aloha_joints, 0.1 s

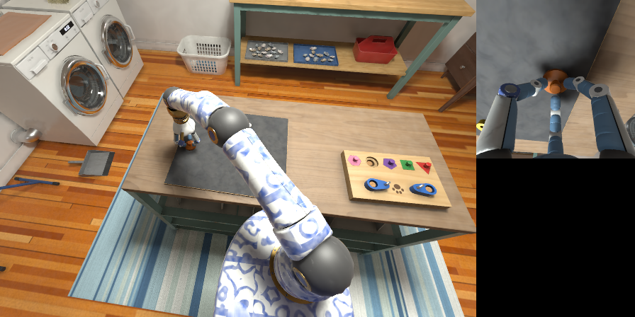R joints -40 69 9 49 -9 62 -22, 512 440 43, 0 1 -100, 35 94 1, 30, tips 0 -23 146, 20 12 146, -20 11 147. Torso joints 544. Base. Camera 8 159 778, 52 6 -85, 12 -99 0
[-0.705, 1.208, 0.156, 0.860, -0.157, 1.076, -0.383, 0.21, 0.000, -0.023, 0.146, 0.020, 0.012, 0.146, -0.020, 0.011, 0.147, 0.544, 0.000, 0.000, 0.000]

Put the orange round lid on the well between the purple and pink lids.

[-0.705, 1.213, 0.155, 0.861, -0.158, 1.069, -0.382, 0.21, 0.000, -0.023, 0.146, 0.020, 0.012, 0.147, -0.020, 0.011, 0.147, 0.544, 0.000, 0.000, 0.000]
